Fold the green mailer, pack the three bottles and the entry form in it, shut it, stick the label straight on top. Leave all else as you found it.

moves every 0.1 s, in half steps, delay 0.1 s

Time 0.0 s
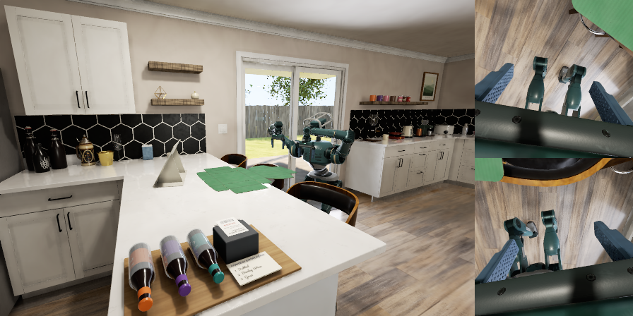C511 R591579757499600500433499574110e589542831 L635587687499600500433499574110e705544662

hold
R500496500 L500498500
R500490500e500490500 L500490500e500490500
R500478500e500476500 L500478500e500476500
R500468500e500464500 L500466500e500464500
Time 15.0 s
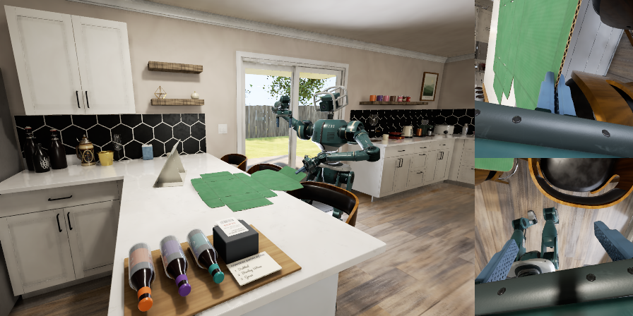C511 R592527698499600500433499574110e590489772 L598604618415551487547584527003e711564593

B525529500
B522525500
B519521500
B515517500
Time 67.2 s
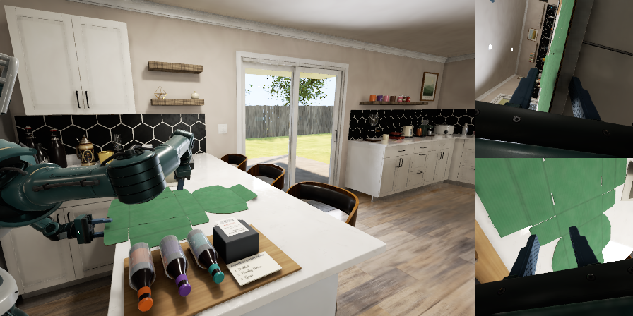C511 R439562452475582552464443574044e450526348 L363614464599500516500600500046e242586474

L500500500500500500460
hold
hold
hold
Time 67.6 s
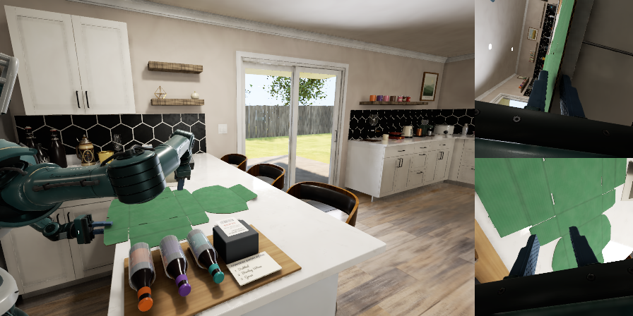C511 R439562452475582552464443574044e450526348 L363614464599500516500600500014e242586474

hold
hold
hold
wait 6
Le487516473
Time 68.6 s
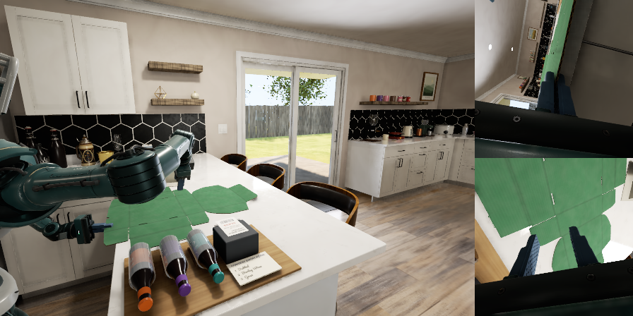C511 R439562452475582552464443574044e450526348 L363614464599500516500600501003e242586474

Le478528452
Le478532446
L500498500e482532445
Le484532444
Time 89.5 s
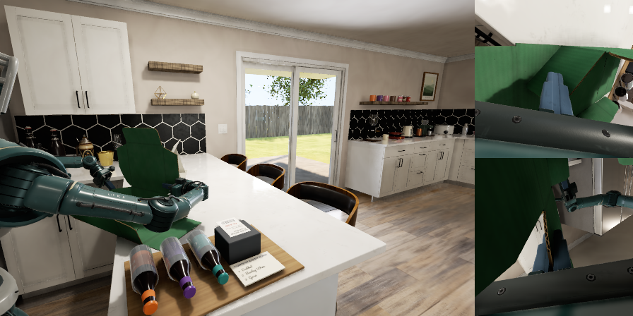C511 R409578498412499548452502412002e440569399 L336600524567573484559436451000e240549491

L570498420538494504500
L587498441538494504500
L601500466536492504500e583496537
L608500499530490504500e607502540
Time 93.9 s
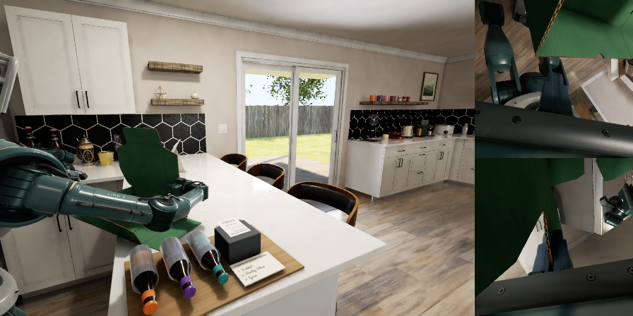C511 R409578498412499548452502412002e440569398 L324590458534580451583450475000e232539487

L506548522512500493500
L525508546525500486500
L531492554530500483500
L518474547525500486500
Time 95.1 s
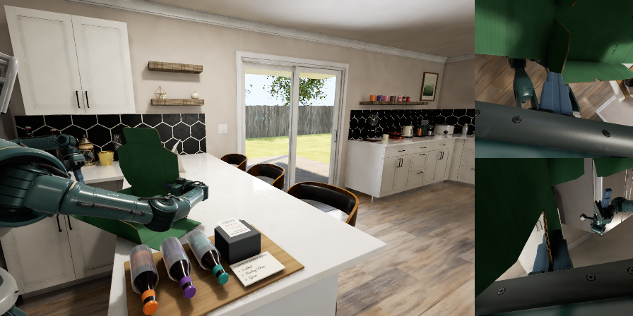C511 R409578498412499548452502412002e440569398 L318575493536591478580458458000e227535483

L490486551
hold
hold
hold
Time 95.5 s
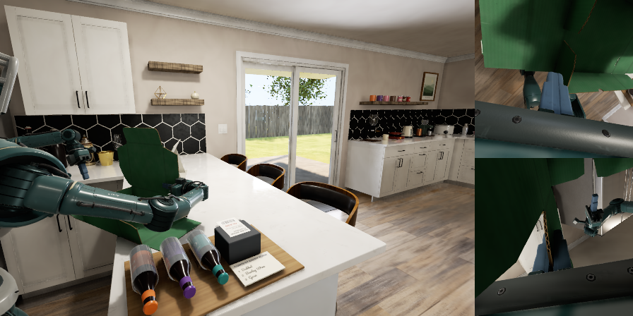C511 R409578498412499548452502412002e440569398 L316573503533593482582463456000e229533485

hold
hold
L502502501
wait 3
L477508531494500490500
L456518561489500478500
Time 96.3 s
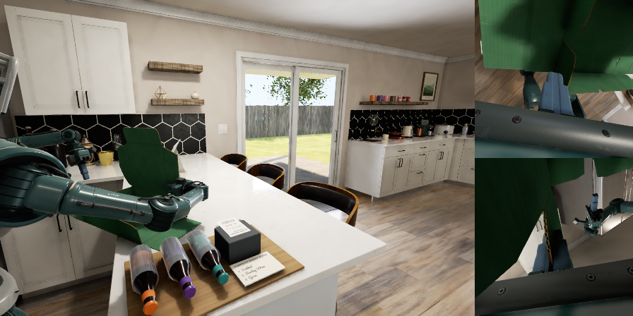C511 R409578498412499548452502412002e440569398 L316573503533593482582463456000e229533485

L443522578487500473500
L446520576486500475500
L446520574486498475500
R502504501 L446522574488498476500
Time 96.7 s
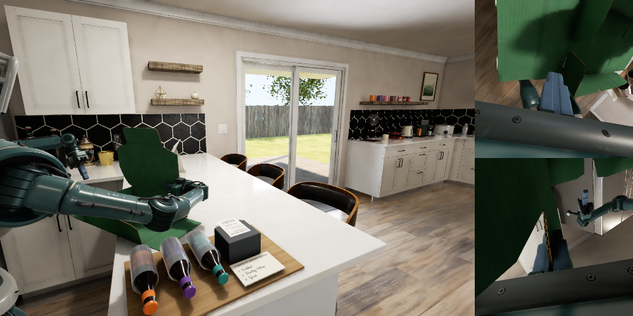C511 R409578498412499548452502412002e440569398 L306577516547584474574446460000e224537481

R504500499499500502500 L447530571487500478500
R509496496503500505500 L454542562489500480500e520510518
R517488492506500510500 L467566543493500488500
R520482489508500515500 L482586522
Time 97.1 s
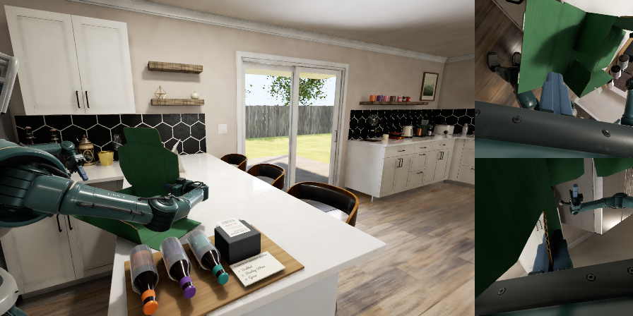C511 R409578498412498548452502412002e440569398 L295583531561572467564431466000e226540483

R520480489508500515500 L490600508
R515482492508500515500 L495596503
R510490494 L522578487
R502496499505500505500 L552552469
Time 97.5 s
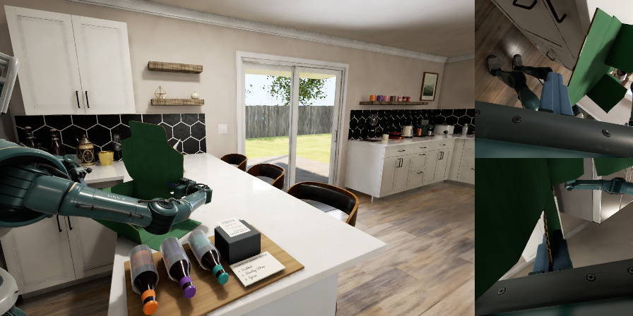C511 R413575496413488548452501412002e439570398 L292602534562571466562429467000e229546485

L572524458
R498500501 L574500458500500500524
R488508505498500493500 L561468467e498484499
R478518511494502486500 L544442477500498500534
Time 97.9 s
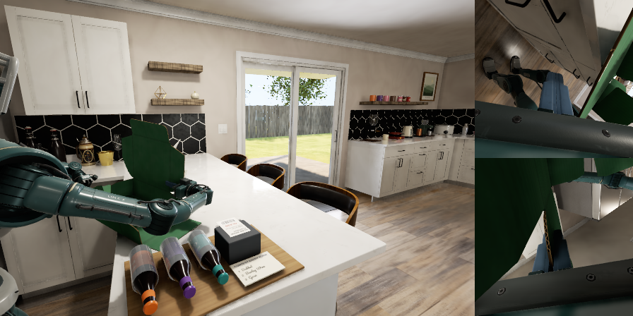C511 R414575495413486547452502412002e439571398 L305609527562571466562429466003e231548485

R480518511494502486500 L534432480
R483516510495500488500 L537436477500500500530
R490512508494500490500 L544444477
R495508505496500493500 L549450474500500500526
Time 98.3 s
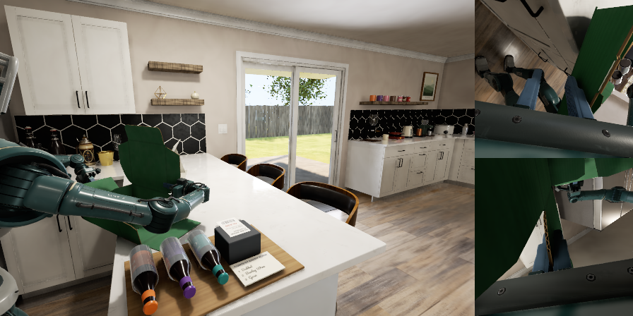C511 R410578497412496548452502412002e440570398 L313596522562571467563430467039e230544485

L554458469
L557470468500500500522
L562482465e521494514
L566492464499502498519e528492518
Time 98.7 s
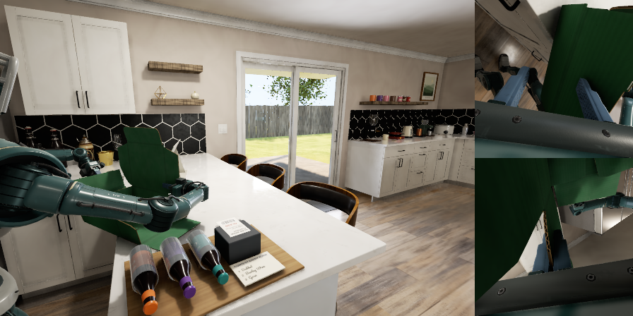C511 R409578498412498548452502412002e440569399 L324588516562571467563430467074e232542487

L566506462
L566516462500500500515
L567530460
R498504499 L568534463501500502495
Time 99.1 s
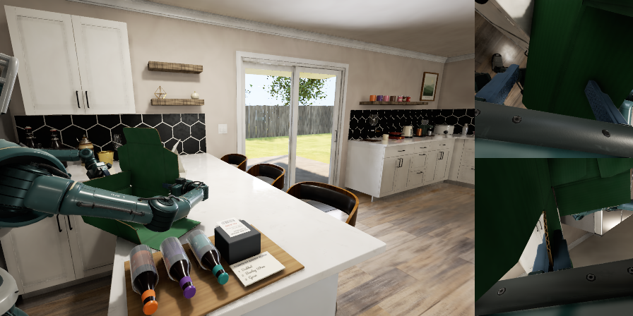C511 R409578498412499548452502412002e440569399 L338588509562571467563430466101e239542491

L552530471510500517500
L528522483520500534497
L512518493525502544500
Re499502498 L505522497525502546495e569454521
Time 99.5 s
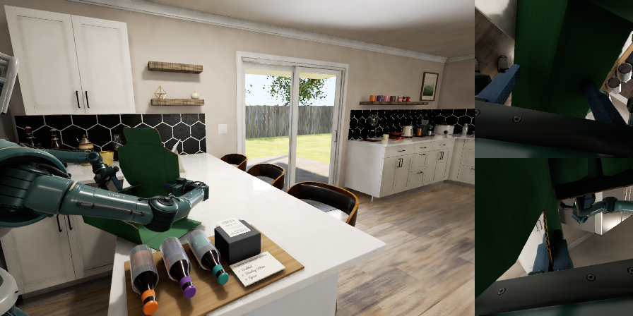C511 R409578498412499548452502412002e440569399 L349594503553580472570440462093e249541496

L502526501527500547500e576452517
L499526502527500547495
L497526503527500547500
L495522505525500544487
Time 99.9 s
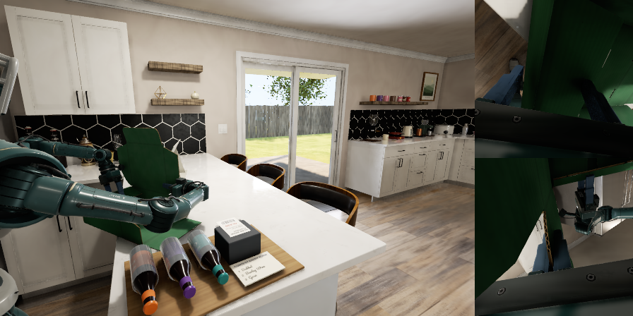C511 R409578498412499548452502412002e440569398 L350598502524596487585473454083e263532499

L493528504518500532500
L488536507509500519483
L486538506
L488532507501500502484
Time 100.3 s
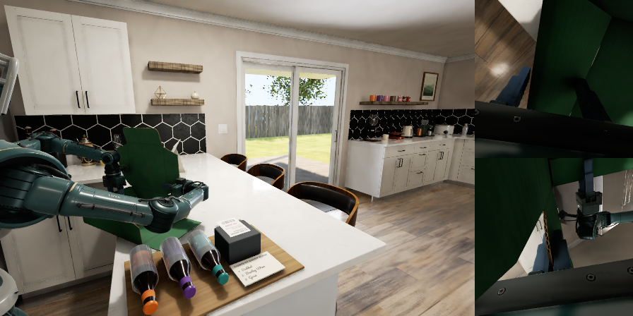C511 R409578498412499548452502412002e440569398 L349603503501600500588499453062e275529500

L488524507
L488518507499500502484
L488516505
L490512506500500500463
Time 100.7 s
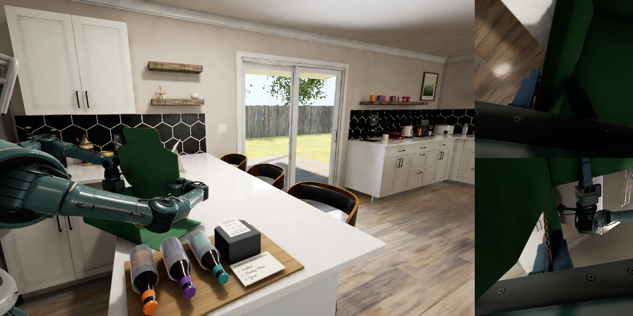C511 R409578498412499548452502412002e440569398 L346608504500600500588500452037e275531500

L490506508
L487502509
L485498508
L488496507
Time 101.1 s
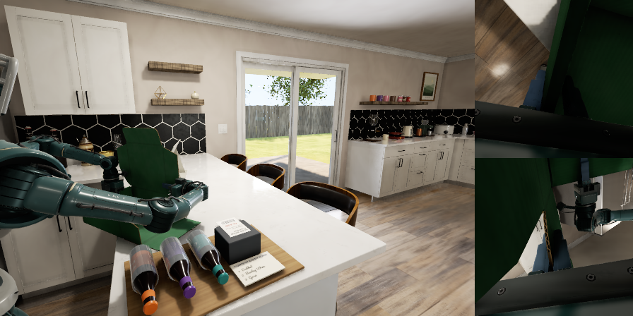C511 R409578498412499548452502412002e440570398 L345608505502600499588498452023e272532500

hold
L498498501
hold
hold
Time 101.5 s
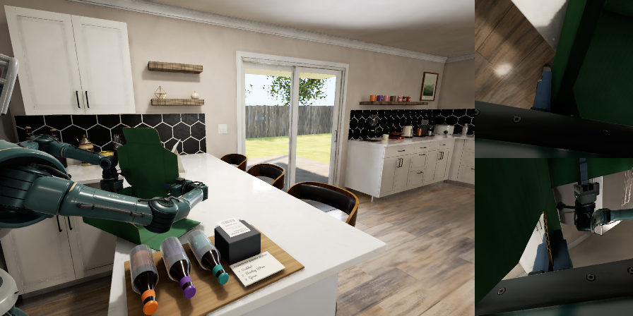C511 R408578498412498548452502412002e440570398 L343608506500600500588500452009e272532500

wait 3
L500508500500500500508
L500518500
L500526500e504508501
L500532500500498500508e510508501
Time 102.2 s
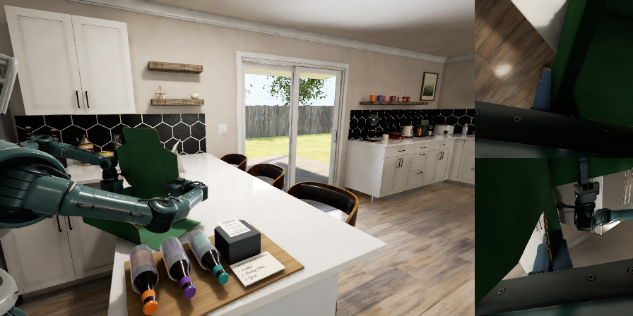C511 R408578498412498548452502412002e440570399 L343609506500600501588500452010e272532500

Re504492499 L500534500
L500532500
L500530500
L500534500
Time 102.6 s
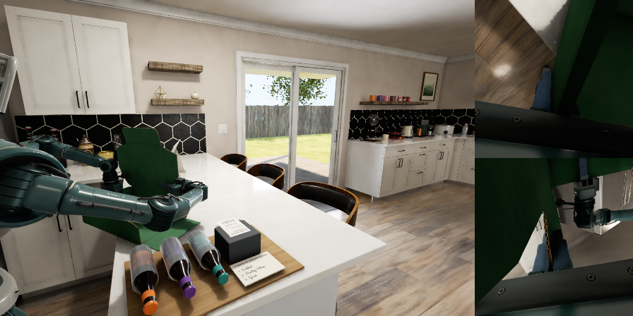C511 R408578498412498548452502412002e440569399 L343612506500600501588500453010e273532500

hold
hold
hold
R505506504497500497523 L498526499498500501490
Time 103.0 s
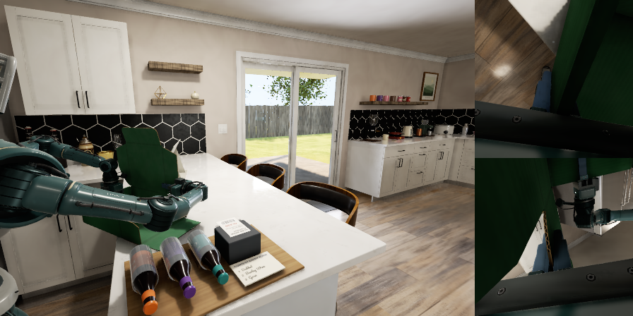C511 R408578498412498548452502412002e440569399 L343612506501600501588500453010e273532500

L498518499
L500508500
L496502501
R495498505 L471500515
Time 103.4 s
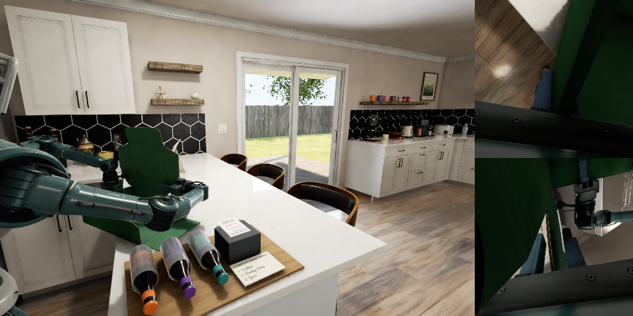C511 R409579498412500548452502412025e440568398 L343612506500600501588500453009e272532500

R490498508 L441500532
R483498508 L427500540
R483500508 L427502540
R486502506 L429502540e443494488
